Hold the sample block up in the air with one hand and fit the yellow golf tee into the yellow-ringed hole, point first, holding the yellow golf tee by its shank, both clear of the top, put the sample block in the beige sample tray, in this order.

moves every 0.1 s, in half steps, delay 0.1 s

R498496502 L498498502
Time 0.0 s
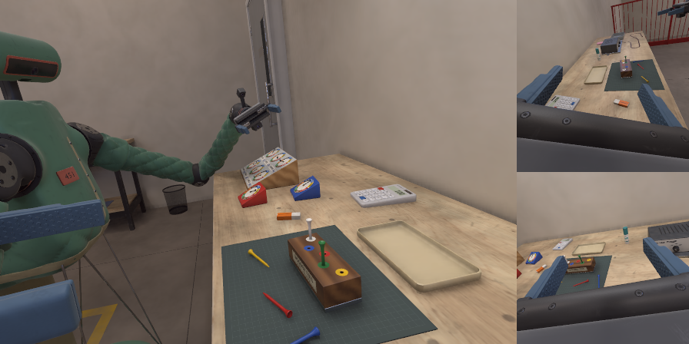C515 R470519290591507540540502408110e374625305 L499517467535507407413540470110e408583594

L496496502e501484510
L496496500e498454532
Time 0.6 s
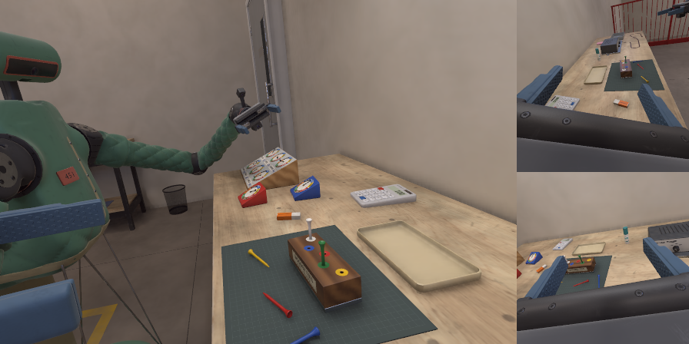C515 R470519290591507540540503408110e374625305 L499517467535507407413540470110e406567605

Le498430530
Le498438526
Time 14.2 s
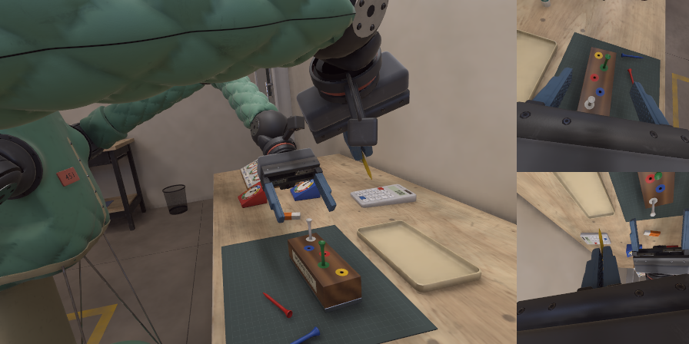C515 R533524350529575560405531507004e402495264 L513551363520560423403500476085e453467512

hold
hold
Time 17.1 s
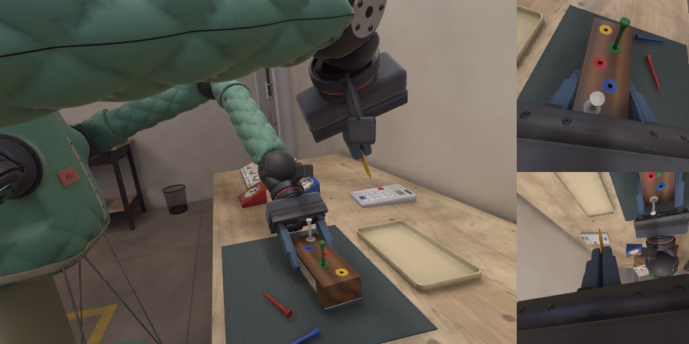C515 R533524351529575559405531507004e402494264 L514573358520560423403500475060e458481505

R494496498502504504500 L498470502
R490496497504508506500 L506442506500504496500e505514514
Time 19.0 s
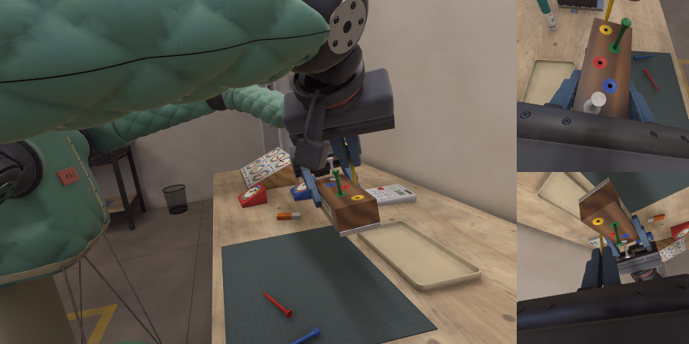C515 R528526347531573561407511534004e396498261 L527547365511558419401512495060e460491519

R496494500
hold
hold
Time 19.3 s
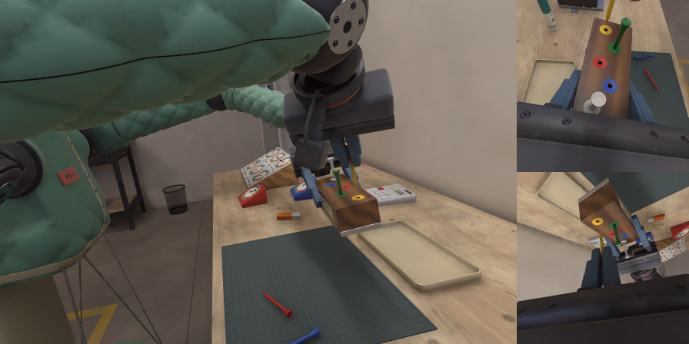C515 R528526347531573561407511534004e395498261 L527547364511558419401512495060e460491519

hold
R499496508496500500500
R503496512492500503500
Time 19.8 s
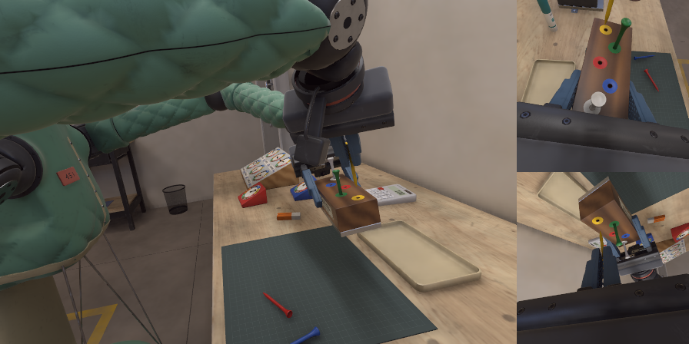C515 R529526348530576558406511533004e398496263 L527547364511558419401512495060e460491519

R509496521486502505500
R505494514490500503500
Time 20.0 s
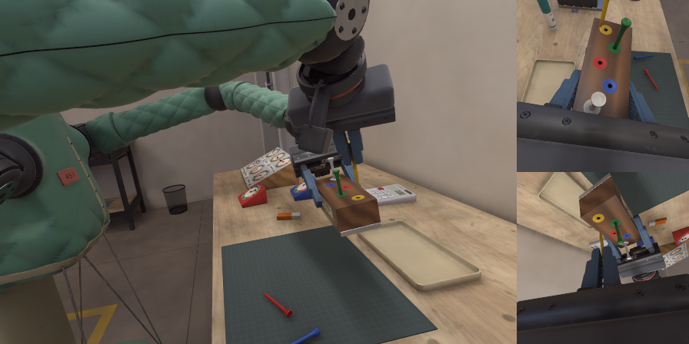C515 R530526350529579554406511534004e401493265 L528547365511558419401512495060e460491519

hold
R498496502
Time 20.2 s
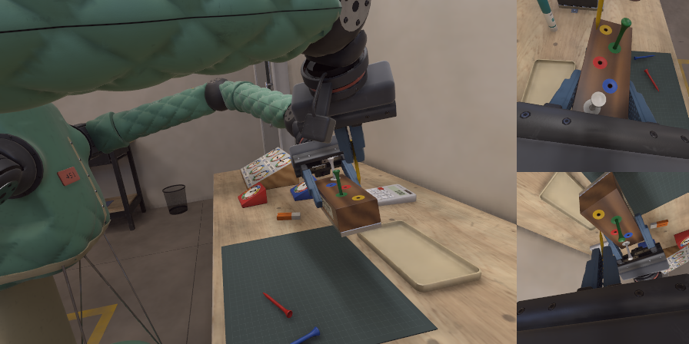C515 R531526351528581551406512533004e402491265 L528547365511558419401512495060e460491519

hold
hold
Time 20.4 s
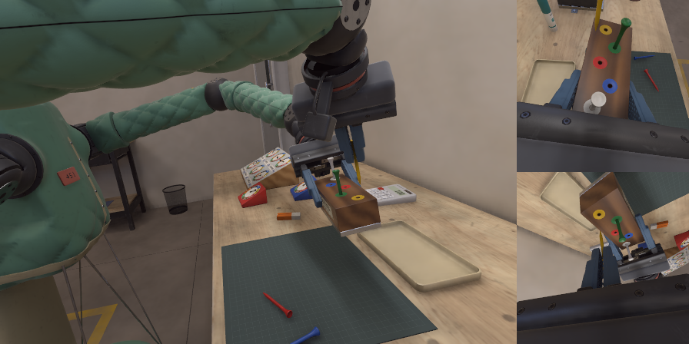C515 R531526351528581552406512533004e402491265 L527547364511558419401512495060e460491519

R496496502
R494498498
R494498494500502500500
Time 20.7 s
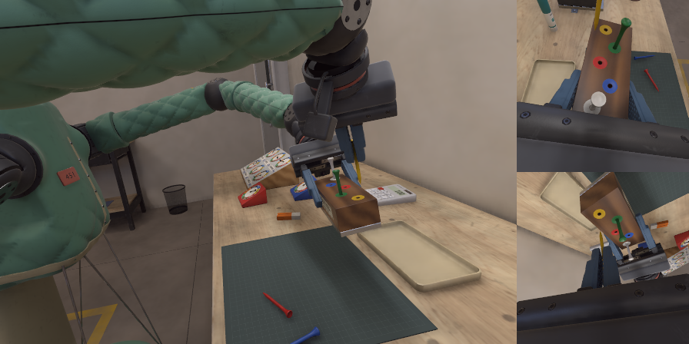C515 R531526351528581552406512533004e402491265 L528547365511558419401512495060e460491519

R491500493
R491500493
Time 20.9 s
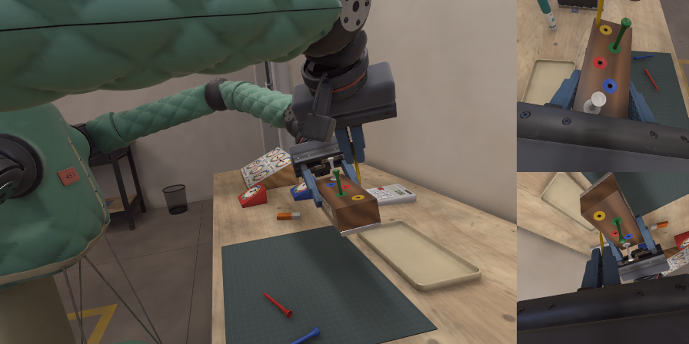C515 R531526350529581551407512534004e401492265 L527547365511558419401512495060e460491519

R491498493
R492498495498500500500
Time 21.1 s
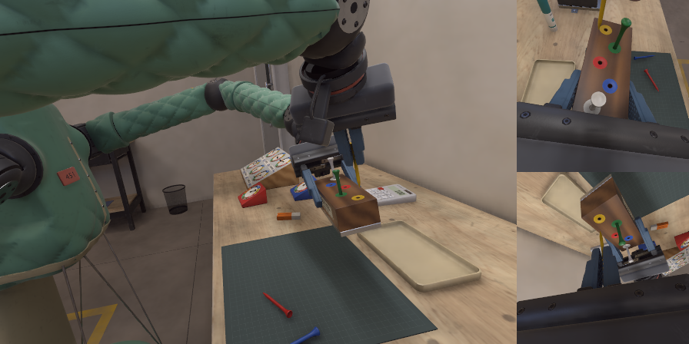C515 R530527349529581551407512534004e401493264 L527547364511558419401512495060e460491519

R490498495
R489500493
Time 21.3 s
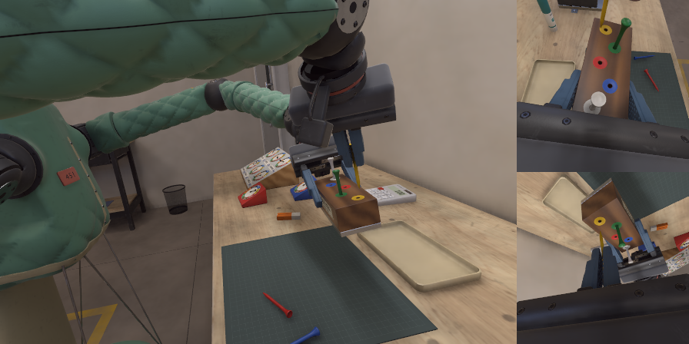C515 R529527349529581551407512534004e400493264 L527547364511558419401512495060e460491519

R491500493
R493500492
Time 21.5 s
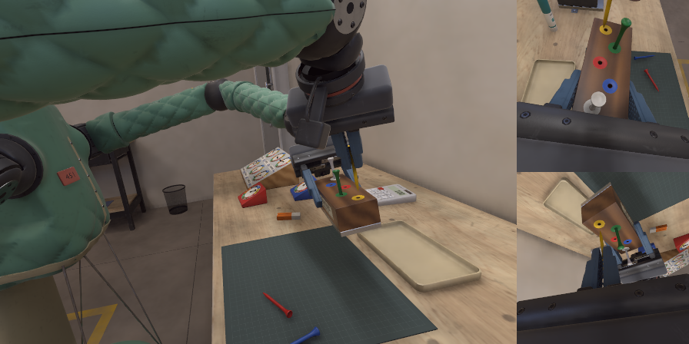C515 R529527348529581551407512534004e399494263 L527547365511558419401512495060e460491519

R494502494
R496506498
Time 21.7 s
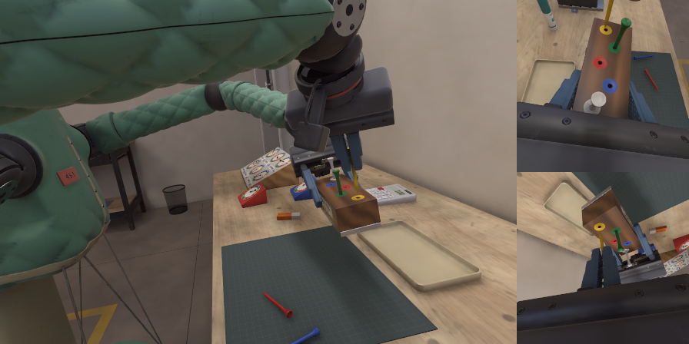C515 R528528347529581551407512534004e399495263 L527547364511558419401512495060e460491519

R496506502
R498506502
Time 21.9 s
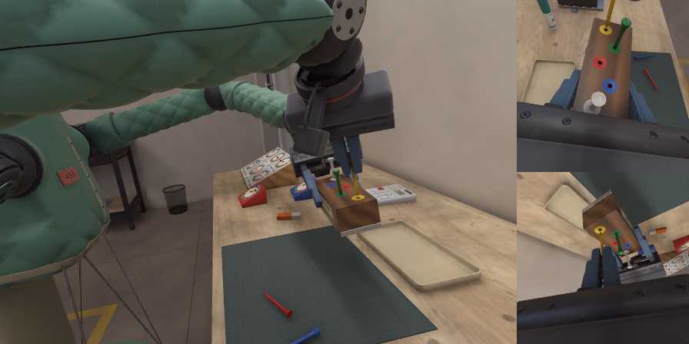C515 R528529346529581551407512534004e399495263 L527547364511558419401512495060e460491519

R498508502
R498508502
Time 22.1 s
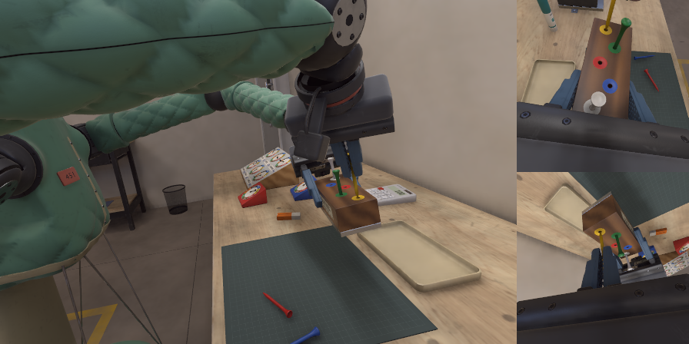C515 R528530346529581551407512534004e399495263 L527547365511558419401512495060e460491519

R498508502
R498508500
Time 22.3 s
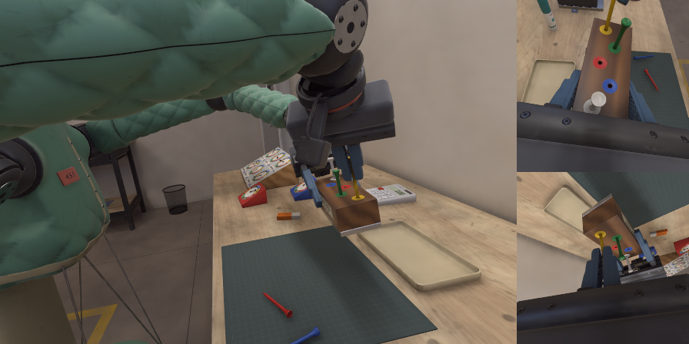C515 R528531346529581551407512534004e399495263 L527547365511558419401512495060e460491519

R498508502
R498508502
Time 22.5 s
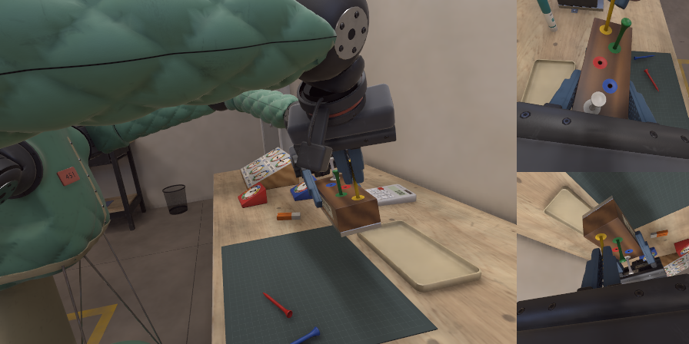C515 R529533346529581551407512534004e399496263 L527547364511558419401512495060e460491519

R498506502
R498506502
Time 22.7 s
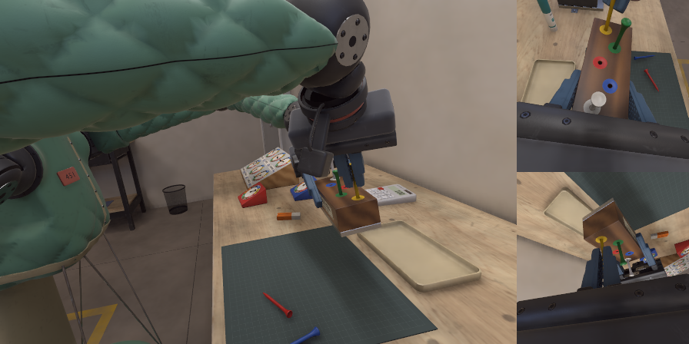C515 R529534346529581551407512534004e399496263 L527547364511558419401512495060e460491519

R498506502
R498508502
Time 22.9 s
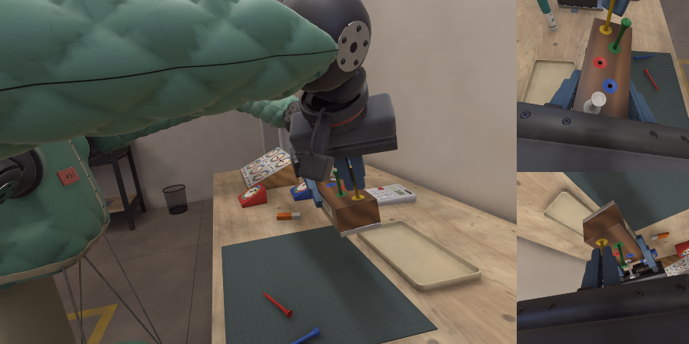C515 R529535346528581551407512534004e399496263 L527547365511558419401512495060e460491519

R498506502
R498504502
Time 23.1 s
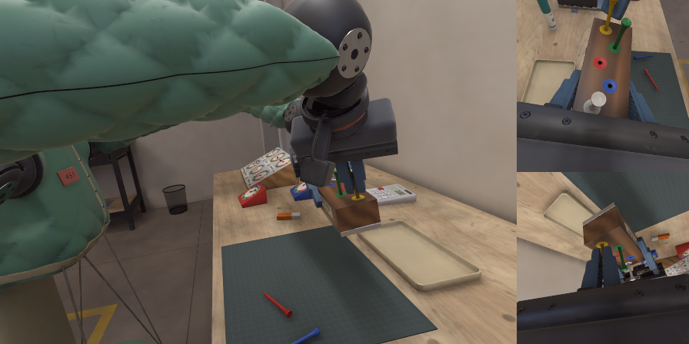C515 R529536346529581551407512534004e399496263 L527547365511558419401512495060e460491519

hold
hold
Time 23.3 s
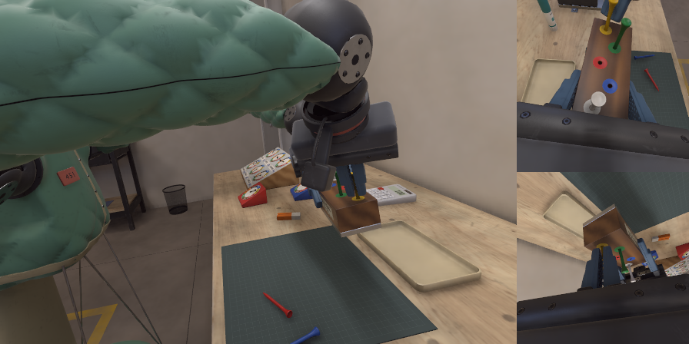C515 R529537346529581551407512534004e399496263 L528547365511559420401512495060e460491518

hold
R496498502500502500514
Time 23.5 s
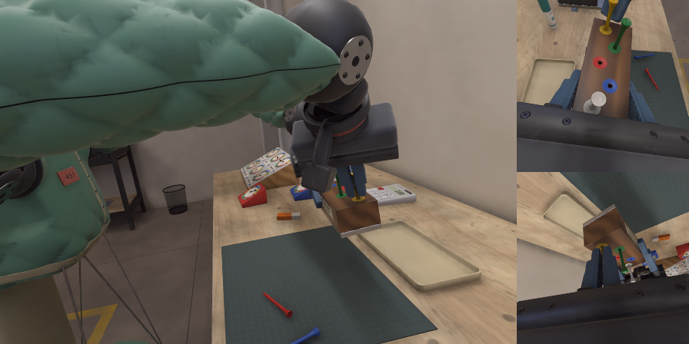C515 R529537346529581551407512534004e399496263 L528547365511559420401512495060e460491518

hold
hold
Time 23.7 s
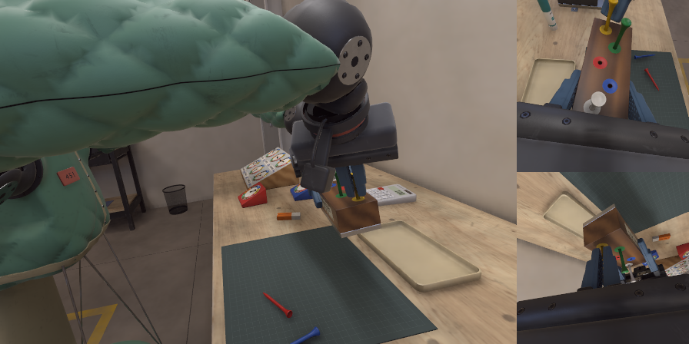C515 R529537346529581551407512535018e399496263 L527547364511558419401512495060e460491519

hold
R496490498
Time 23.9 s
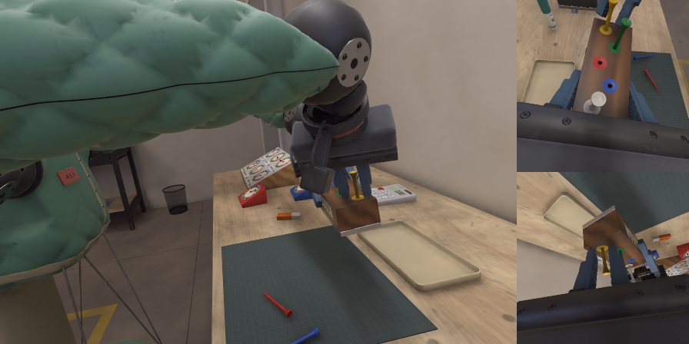C515 R529537346529581551407512535018e399496263 L527547364511558419401512495060e460491519

R491480491e506506502
R485464481
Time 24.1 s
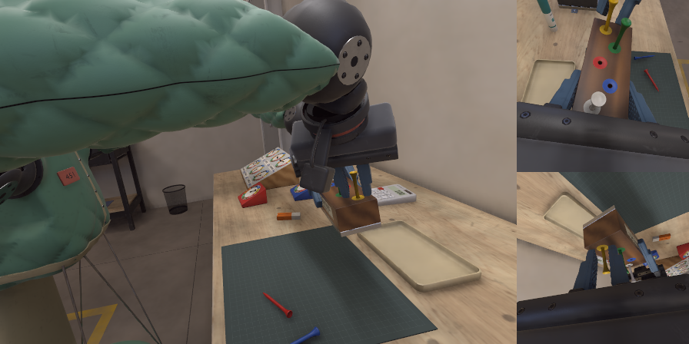C515 R529536345529581551407512535018e398497262 L528547365511558419401512495060e460491519

R478452471
R469440460504500498516 L504492504498498500500
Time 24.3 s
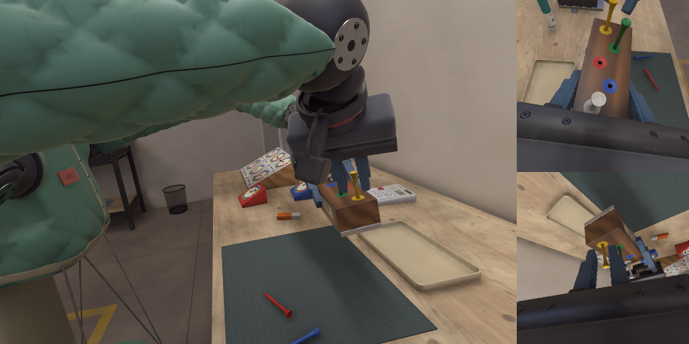C515 R527531342529581551407512535018e396498261 L527547364511558419401512495060e460491519

R458438449510500493500 L518494507498498502500e507524480
R452442441512500493540 L541500509498496504500e512540469
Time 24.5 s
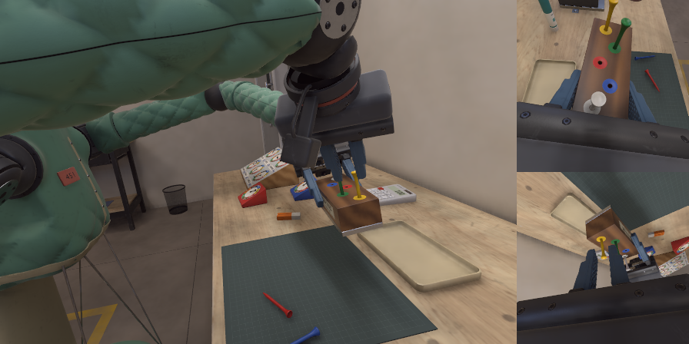C515 R522524335532578554407513535035e390502259 L530547365511558419401511495060e460491518

R450448439514498493540 L567508514497492508500
R458458449512498493540 L585520518497490510500
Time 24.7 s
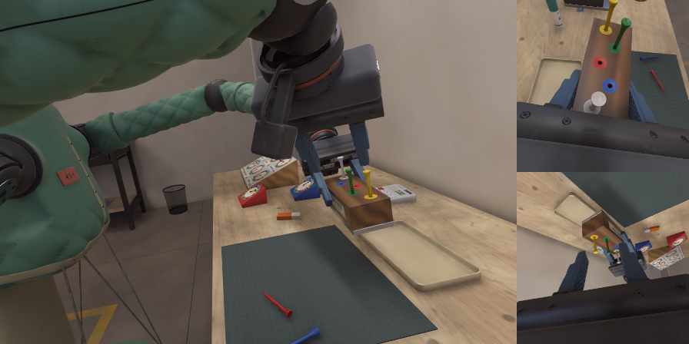C515 R517519328533574558407513535074e384508256 L539549366511558420401507491060e461495516

R470470466508500495540 L592530522497490510500
R481480485504500498525 L583542518499490508500
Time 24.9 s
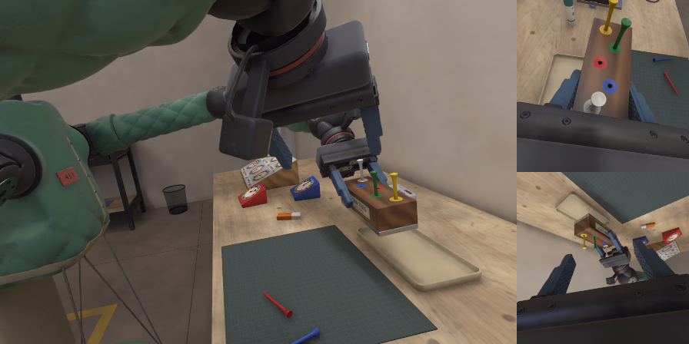C515 R515517325534572560408514536110e381512255 L549554368511559420401503488060e462503513

L567556516499492508500
L547554511498492506500e507584447
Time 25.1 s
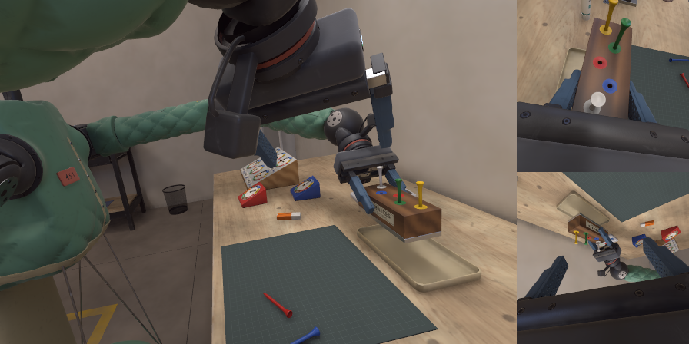C515 R514516325534572560408514536110e380513255 L554559369512559420401501486060e463509508

Re510494501 L520544507e503572460
L504522504
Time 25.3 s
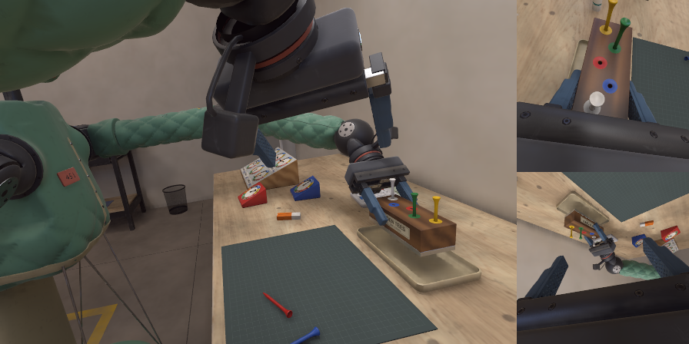C515 R514516325534572560408514536110e380513254 L558565370512560421401499484060e463515506

R496494502
hold
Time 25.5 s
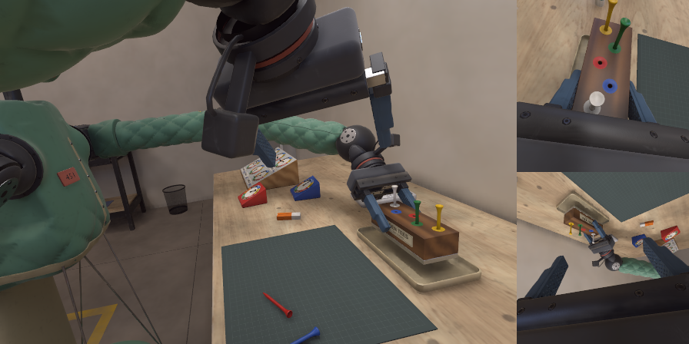C515 R514516325534572560408514536110e380513254 L558566370513560421401500484060e464517506

hold
hold
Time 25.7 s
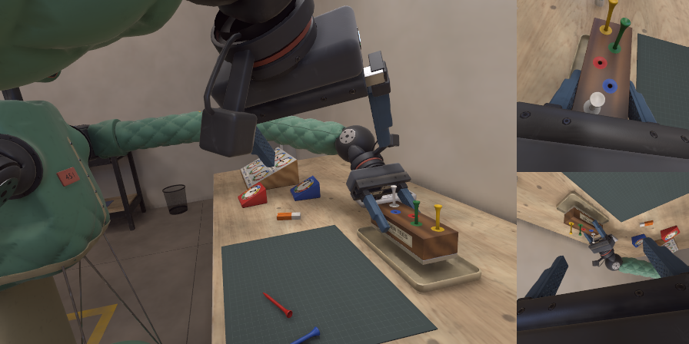C515 R514516325534572560408514536110e380513254 L558566370513560421401500484060e464517506

hold
L496492502
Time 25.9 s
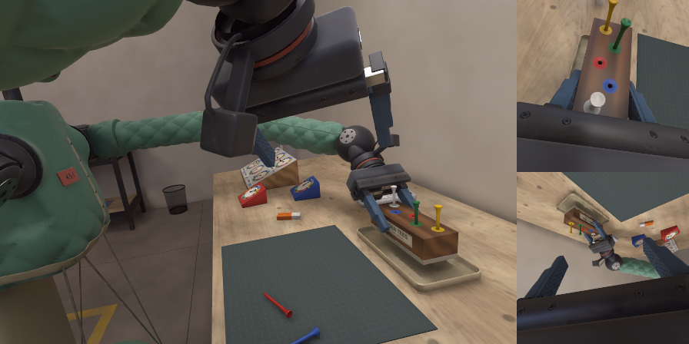C515 R514516325534572560408514536110e380513254 L558566370513560421401500484060e464517506

hold
hold
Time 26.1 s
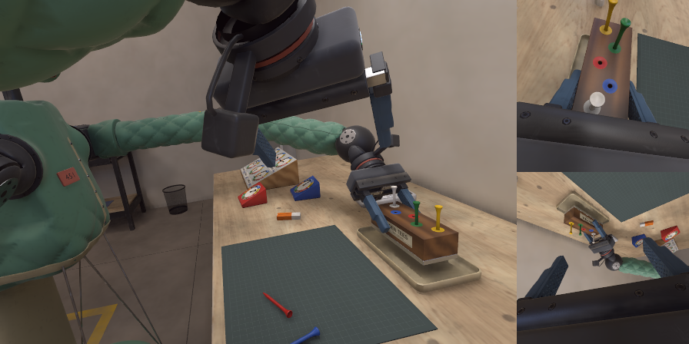C515 R514516325534572560408514536110e380513254 L558566370513560421401500484060e464517506

R498496502
hold
hold
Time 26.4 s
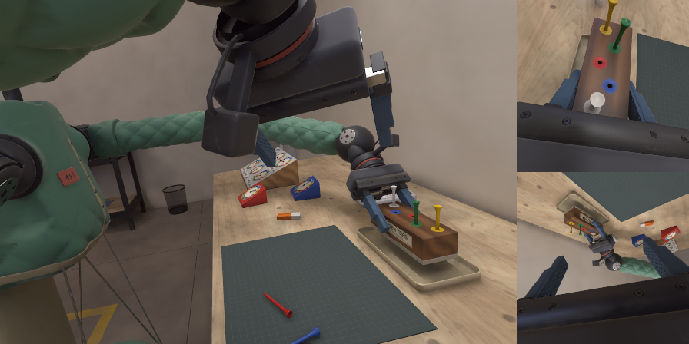C515 R514516325534572560408514536110e380513255 L558566370513560421401500484060e464517506

L498502502498502500500
L498512502
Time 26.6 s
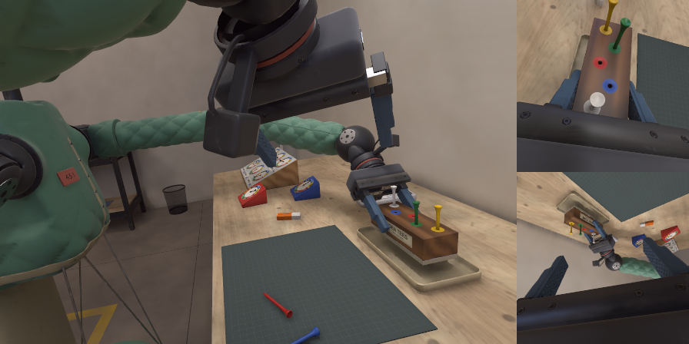C515 R514516325534572560408514536110e380513255 L558568370512560421401499485060e464517506

L498520502
L498516502
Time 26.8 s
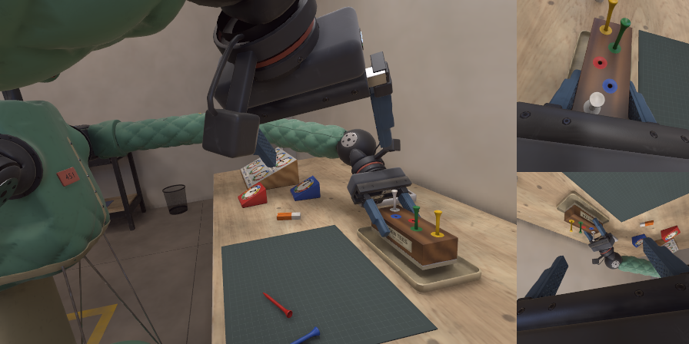C515 R514516325534572560408514536110e380513255 L558571370512560421401499485060e464520506

L496512502
L496504502
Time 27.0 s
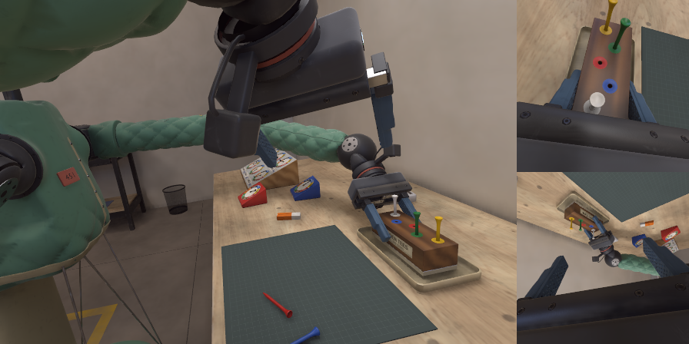C515 R514516325534572560408514536110e380513255 L558572370512560421401499485060e464521505

L496498502
hold
